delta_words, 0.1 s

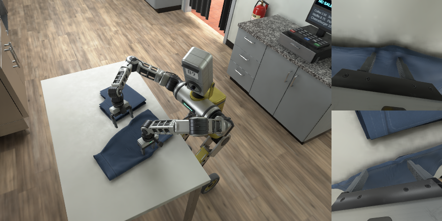R -223 1079 955, 19 96 -18, 72 -1 69, 110. L -65 1119 772, -2 100 2, -77 0 -63, 58. Base. Camera 1937, 2 72 70, 100 -3 0

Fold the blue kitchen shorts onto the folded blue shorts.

R right 12 down 1 near 10 tipaway 4 cw 2 tipleft 4 open 1 L down 2 open 1 B500500500
